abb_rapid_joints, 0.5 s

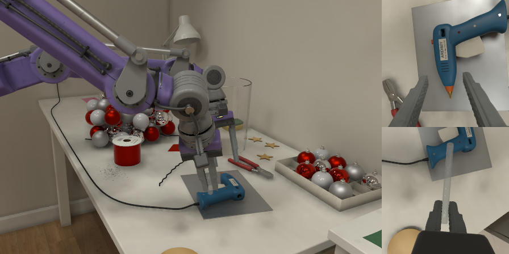R joints 24 17 119 23 68 -87, 490 -326 128, 36 18 -92, 81 -55 21, 10. L joints -21 64 87 12 72 92, 659 -149 80, 8 -30 -95, -96 24 -16, 53. Torso joints 276. Camera 109 -889 496, 47 82 -33, 87 -49 3
T_ROB_R: MoveAbsJ [23.7,17.5,118.8,23.2,68.2,-87.2], vmax, fine, tool0;
T_ROB_R: g_MoveTo 9.8;
T_ROB_L: MoveAbsJ [-20.6,64.0,86.7,12.4,72.1,91.8], vmax, fine, tool0;
T_ROB_L: g_MoveTo 53.0;
Set_torso [275.6];

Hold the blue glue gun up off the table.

T_ROB_R: g_MoveTo 0.0;
T_ROB_L: MoveAbsJ [-21.0,67.7,89.3,12.3,71.9,92.3], vmax, fine, tool0;
